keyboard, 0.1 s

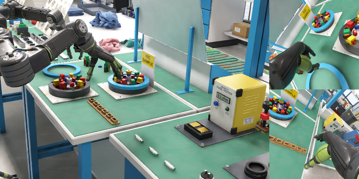R -104 542 1442, 0 100 1, 93 0 36, 96, tips 15 -12 123, 21 106 124, 4 106 125, -13 107 122, -28 104 102. L -281 627 1950, 0 100 -1, -100 0 8, 17, tips 15 -25 124, 15 -70 126, 7 -43 74, -10 -41 65, -22 -40 58. Base. Camera 733, 1 38 93, 100 -3 0

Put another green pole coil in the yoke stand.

L> d5 f1 w24 q6 x1
